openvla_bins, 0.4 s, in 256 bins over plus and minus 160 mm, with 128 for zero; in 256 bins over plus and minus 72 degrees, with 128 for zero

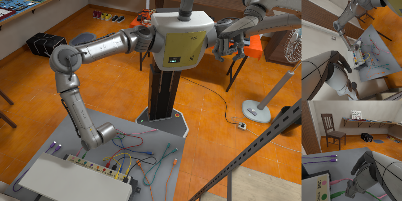R -349 233 879, -39 78 49, -55 -63 55, 7, tips 17 34 122, 18 68 123, 7 47 77, -11 43 71. L 285 -145 612, 7 94 34, 100 -9 2, 17, tips 16 -27 122, 18 -74 123, 7 -47 80, -11 -44 71. Base. Camera 923, 4 -65 -76

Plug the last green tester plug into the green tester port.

125 109 156 126 164 170 19 128 128 128 128 128 128 128 128 130 128 128 128 128 128 128 128 128 128 41 128 128 128 128 128 128 128 128 128 128 128 128 128 128 128
